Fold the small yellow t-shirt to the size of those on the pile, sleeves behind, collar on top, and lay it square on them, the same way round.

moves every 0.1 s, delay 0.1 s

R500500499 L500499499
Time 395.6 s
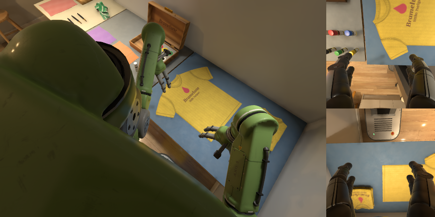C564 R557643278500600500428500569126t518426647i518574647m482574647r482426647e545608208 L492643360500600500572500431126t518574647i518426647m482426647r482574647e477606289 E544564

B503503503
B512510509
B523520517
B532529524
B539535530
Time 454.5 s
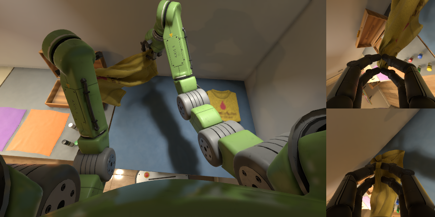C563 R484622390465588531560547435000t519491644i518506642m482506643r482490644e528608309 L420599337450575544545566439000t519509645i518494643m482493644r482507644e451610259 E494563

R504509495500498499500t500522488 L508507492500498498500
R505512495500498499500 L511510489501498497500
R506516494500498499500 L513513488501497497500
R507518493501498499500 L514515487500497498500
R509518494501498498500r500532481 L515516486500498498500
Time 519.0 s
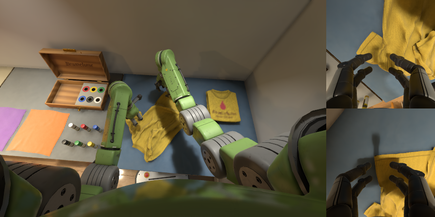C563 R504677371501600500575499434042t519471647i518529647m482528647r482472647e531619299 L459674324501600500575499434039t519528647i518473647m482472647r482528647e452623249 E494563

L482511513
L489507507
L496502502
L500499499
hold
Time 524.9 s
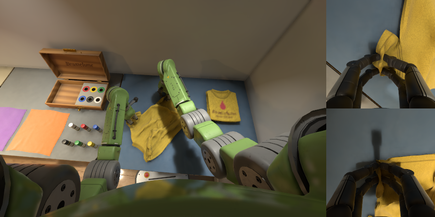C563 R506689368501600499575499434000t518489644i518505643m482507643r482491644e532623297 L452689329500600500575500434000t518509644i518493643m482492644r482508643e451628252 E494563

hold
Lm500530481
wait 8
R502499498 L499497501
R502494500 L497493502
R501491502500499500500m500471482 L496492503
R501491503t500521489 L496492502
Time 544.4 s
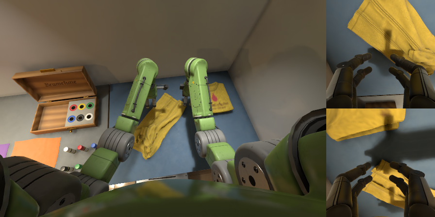C563 R535672353500600500495500400042t518471647i518529647m482529647r482471647e545630279 L485669349500600499502499400042t518529647i518471647m482471646r482529647e462617277 E494563

R499504497499515501500e500500501 L516506521501517500500e511498524
R498506498499515500500e500498501 L517509521501517500500e512498523
R498507497499515500500 L519510520500517500500
R497508497500515500500 L520511519500517500500
R496508498500515500500 L521513519501517500500
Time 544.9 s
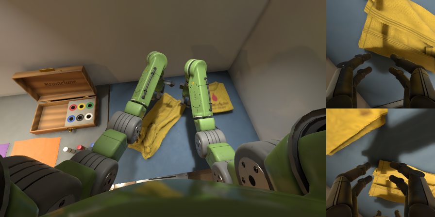C563 R535675352499600498466498406042t518471647i518529647m482529647r482471647e545630279 L494672362499600497470497405042t518529647i518471647m482471646r482529647e469613291 E494563

R496509498499514500500 L522514519501517500500
R495508498499513501500 L522513517500516500500
R497505498500509500500 L513507509501510499500
L504502502
R499499498
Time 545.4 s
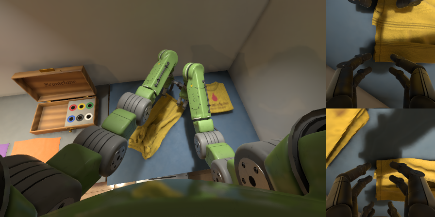C563 R533679351498600497444497417042t518471647i518529647m482529647r482471647e544632278 L505679371498600496445496417042t518529647i518471647m482471646r482529647e476605302 E494563

L499498498501500500500
hold
hold
R499504499t500497500i500503500m500503500r500497500 L499505499t500503500i500497500m500497500r500503500
R498509499500500501500 L498510498
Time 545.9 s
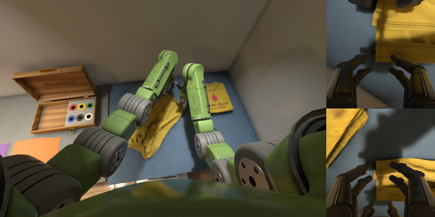C563 R533679351499600497444497417042t518471647i518529647m482529647r482471647e545632278 L505679371498600497444497417042t518529647i518471647m482471646r482529647e477605302 E494563

R497511498m500503500r500497500 L498511497m500497500
R497511498 L498510497
R498511498 L498511497
R498510498 L498510498
L499506498
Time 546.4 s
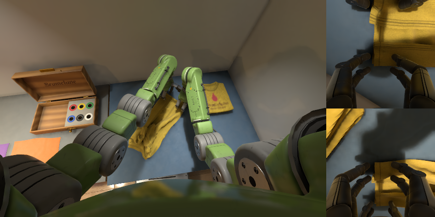C563 R532685351498600497444496417047t518468647i518532647m482532647r482468647e545633277 L504685370498600497444497417047t518532647i518469647m482468646r482531647e476606302 E494563

R499501499500499500500
hold
hold
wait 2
L499498499
R499499499 L498498499
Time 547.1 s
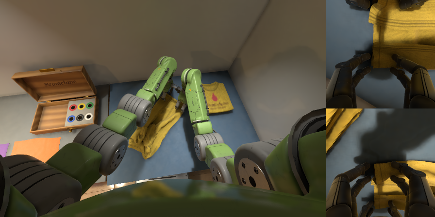C563 R531687351498600497445496417048t518468647i518532647m482532647r482468647e544634277 L504687370498600497444497417047t518532647i518469647m482468646r482531647e476607302 E494563

hold
L499499498
hold
hold
L499500499
R499501499 L499501499
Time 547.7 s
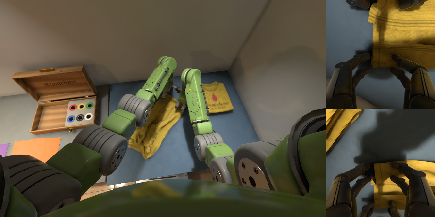C563 R531687351498600497445496417048t518468647i518532647m482532647r482468647e544634277 L504687370498600497444497417047t518532647i518469647m482468646r482531647e476607302 E494563

L499502498
L499502498
R500501499 L499502498
R500502499
R499502499 L500500499
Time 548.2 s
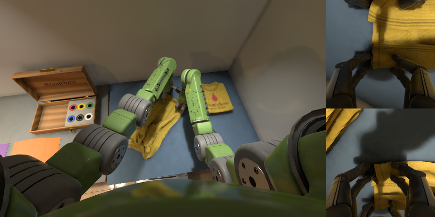C563 R531688351498600497445496417048t518468647i518532647m482532647r482468647e544634277 L504689370498600497444497417047t518532647i518469647m482468646r482532647e476607302 E494563

R499502498 L500501499
hold
R500501499 L499501498
Rm500501500
R500502499 Li500499500
L499502498
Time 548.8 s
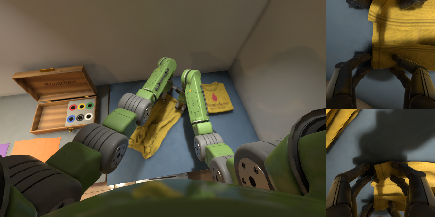C563 R531689351497600497445496417048t518468647i518532647m482531646r482468647e545634277 L504689370498600497444497417048t518532646i518468647m482468646r482532647e477606303 E494563

Rm500502501
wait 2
R499501499t500502499i500497499m500498500r500503499 Lt500498500i500504500m500503500r500496500
R499501498t500506499i500491498m500493499r500508498 Lt500493499i500511498m500511498r500489498
R499502497t500503500i500497500m500497501r500503500 L498502497t500485496i500522494m500522494r500478494
R499501498t500506499i500491498m500491499r500509498 L498502496500500500500t500476493i500532488m500531489r500469488
R499501498t500500501i500500501m500500501r500500501 L498502497t500476492i500528488m500528488r500472488
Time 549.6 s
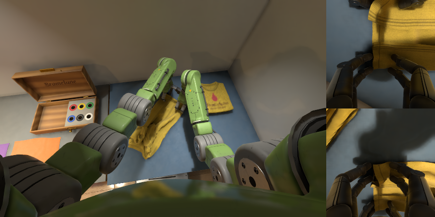C563 R531689351497600497445496417038t518472646i518526646m482529645r482473645e545634277 L504689370498600497444496417034t518528646i518478645m482478645r482522645e476606303 E494563

R499502498t500502500i500498500m500498500r500502500 Lt500486497i500514496m500514496r500486496
R499502498t500509498i500487497m500486497r500512497 L499500498t500494499i500505500m500505500r500495500
R499502497t500519494i500474491m500474492r500525491 L499501497t500500501i500496503m500496503r500504503
Rt500525490i500465484m500464485r500535484 L498502497t500506503i500487506m500488505r500513505
R499501498i500475488m500472488r500526488 L498503497t500509503i500484506m500485505r500516505
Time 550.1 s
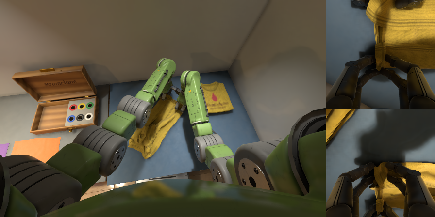C563 R530689350497600497445496417016t518482644i518514643m482519644r482485643e544635276 L503689369498600497444497417003t518513643i518494640m482493641r482506641e476608302 E494563

R498500498t500509498i500490497m500484495r500514496 L498503497t500508504i500487505m500490504r500511504
R498501498t500503501i500498502m500491499r500508500 L497502496t500508504m500495502r500505502
R498502498t500502501i500500502m500493499r500506500 L497503495t500506503i500498501m500499501
R498502497t500501501i500501502m500495500r500504500 L497504495t500498500i500510497m500510497r500490497
R498503496t500501501i500502502m500497500r500503500 L497504495t500489496i500523491m500522491r500478491
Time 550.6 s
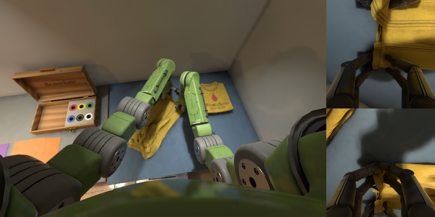C563 R530689349498600497445496417000t518490643i518503641m482509643r482492643e544635275 L503689369498600497444497417020t518516645i518480646m482481646r482520646e475609301 E494563

R498503496t500500501i500504503m500500501r500501501 L496504495t500481491i500534483m500533483r500467483
R497503496t500503499i500499500m500496499r500505499 Lt500480491i500531483m500529484r500471484
Rt500502500i500499501m500497500r500505500 L498502497i500526486m500522488r500477488
R498503496t500506498i500494497m500492498r500510497 L498502497t500481491i500527485m500523487r500477487
Rt500508497i500490496m500488496r500515495 L497503497i500528484m500524486r500476486
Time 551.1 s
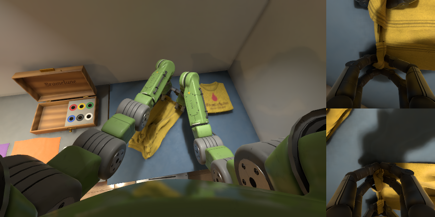C563 R529689349498600498445497417000t518491644i518505643m482508643r482490644e544635275 L502689368498600497444497417002t518510643i518492643m482495641r482505641e475610300 E494563

R497504496t500514493i500482490m500480490r500523489 L497503496t500481490i500529483m500525485r500475485
R497503495 L497503496
R497503495t500519489i500475484m500472483r500531482 L497503496
R497503495t500520489i500473483m500471482r500533481 L497503495t501481490
Rt500521488i500473482m500470481r500533480
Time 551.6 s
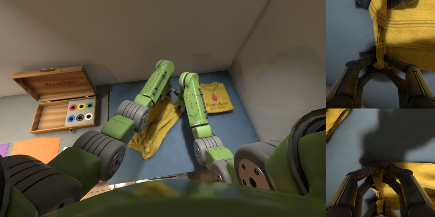C563 R529689348498600498444497417000t518493644i518503643m482507644r482490644e544635274 L502689367499600497444497417002t518510643i518492643m482495642r482505642e474611298 E494563

L497503496
hold
Lt500481490
hold
hold
Li500530482
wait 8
R498493495 L496493495
R497483493500500499500 L495482492501500500500
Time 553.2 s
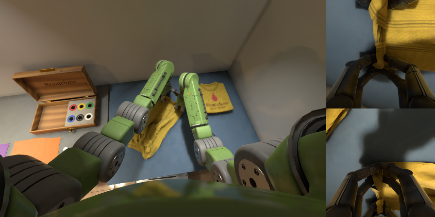C563 R529689347498600498444497417000t518493644i518503643m482507644r482491644e544635273 L501689366498600497444497417002t518510643i518492643m482495642r482505642e474612298 E494563

R496477493501500498500r500533480 L495476492502500499500t500480489
R496477492501500498500 L495476491m500526484r500474484
R496478492501500499500 L494477490501500499500
R495480492501500499500 L494479490501500499500
R493481490501500498500 L493480489501500499500
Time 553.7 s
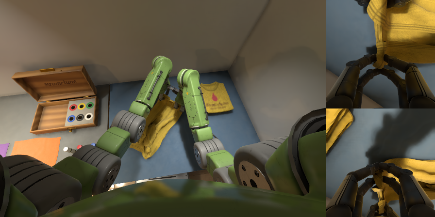C563 R527677343500600500444500417000t518493644i518503643m482508644r482491644e544634271 L499677362500600500444500417002t518510644i518492643m482495642r482505642e471615291 E494563

R492480488 L491480488501500499500i500530482
R490480486501500499500 L490481486501500500500
R490481485502500499500 L490481485501500500500
R489483484e500489489 L489482484501500499500e497501494
R488484483501500499500e500492495 L488484483501500499500e491503485
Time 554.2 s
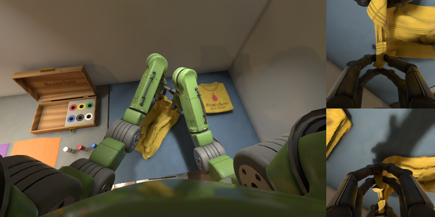C563 R522667337502600503444504417000t518493644i518503643m482508644r482491644e544631266 L495667355502600503444504417002t518510644i518492644m482496642r482505642e467617283 E494563

R488486483501500499500 L488487483502500499500
R488488483501500499500 L488488483501500499500
R489489482501500499500 L488488482501500499500
R489491482501500499500 L488490482501500499500
R488491481501500499500 L488491481501500499500
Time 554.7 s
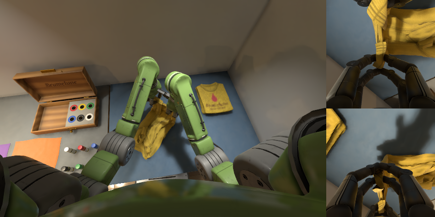C563 R516661327504600506444507417000t518493644i518503643m482508644r482491644e544629261 L488661346504600507444508417002t518510644i518492644m482496642r482505642e462620273 E494563

R487491480502500499500 L488491480501500499500i500530481
R487492480502500499500 L487492480501500499500
R486493480501500499500 L486493480501500499500
R486494479501500499500r500533479 L486494479
R486495479501500499500 L486495479501500500500
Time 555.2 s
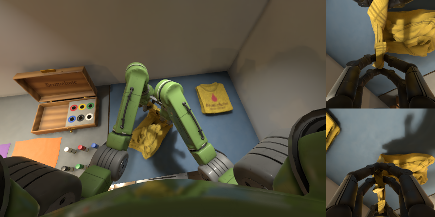C563 R509657317506599509445511417000t518493644i518503643m482508644r482491644e546626255 L481657336506599510444512418002t518510644i518492644m482496642r482505642e457622262 E494563

R487497479501500499500 L487497480501500499500
R487499480501500499500 L487499480501500499500
R487501481 L488501481
R488503481500500500500 L488504481500500500500
R488505481501500500500 L488506481500500500500
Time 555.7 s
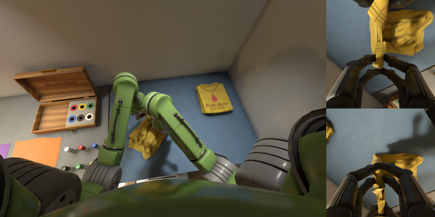C563 R502656307508599511445514418000t518493644i518503643m482508644r482491645e548624251 L474656325508599512444514418002t518510644i518492644m482496642r482505642e453623250 E494563

R488507480 L487507480501500500500
R488509481500500500500 L487509480
R488511481501500499500 L488511481501500499500
R488513481 L488513482
R488513482 L489513482e498509479
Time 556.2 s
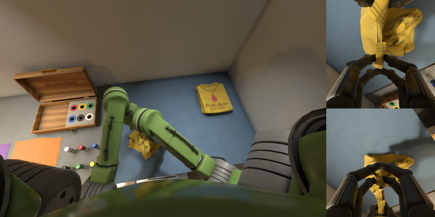C563 R495661296510599514445517418000t518493644i518503643m482508644r482491645e550627250 L467661315509599514445517418002t518510644i518492644m482496642r482505642e450626237 E494563

R493508489 L493508489
L498503496
hold
L501500500
hold
